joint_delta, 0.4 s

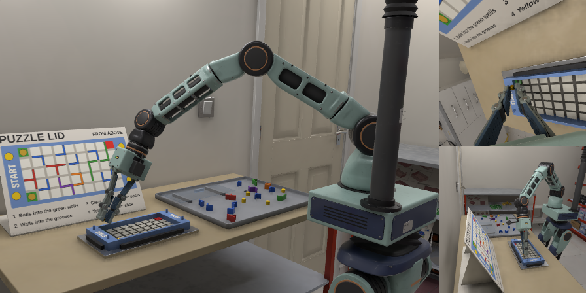R joints -38 54 1 74 36 38 12, 506 520 70, 1 49 -87, 1 -87 -49, 13. Torso joints 423. Base. Camera -516 1041 459, 73 -67 -17, -67 -74 3

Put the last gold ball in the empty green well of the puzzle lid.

R502504502500501495497497 B500500500
